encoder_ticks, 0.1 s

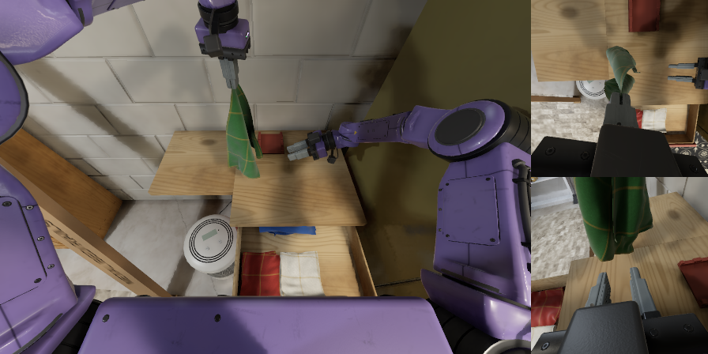R joints 118 18 14 76 70 -75 -107, 587 -98 1039, 0 90 -44, 100 0 0, 30. L joints 151 -1 30 63 11 -96 44, 578 82 1309, 21 0 -98, -21 -98 -4, 2. Torso joints 824. Base. Head 0 54. Camera 123 0 1530, 58 0 -81, 0 -100 0
3389,2248,2210,2915,2844,1196,830,30,3766,2035,2384,2765,2169,957,2547,2,824,0,0,2048,2047,2666

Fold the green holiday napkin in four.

3389,2248,2210,2915,2844,1196,830,30,3766,2035,2384,2765,2169,957,2547,0,824,0,0,2048,2047,2665
